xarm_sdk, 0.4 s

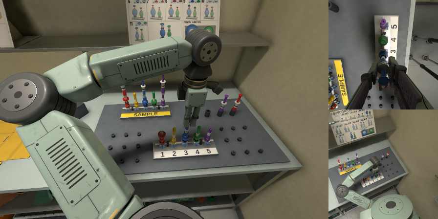R 577 -71 182, 0 0 -100, -99 -11 0, 21. Base. Camera 239 3 534, 74 3 -67, 4 -100 0
arm.set_servo_cartesian([577.2, -71.4, 182.3, 179.9, 0.2, -83.7])
arm.set_gripper_position(146)
base.move(0.0, 0.0, 0.0)

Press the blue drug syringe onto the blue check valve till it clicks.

arm.set_servo_cartesian([577.2, -71.4, 166.7, 179.9, 0.1, -83.8])
arm.set_gripper_position(73)
base.move(-0.1, 0.0, 0.0)
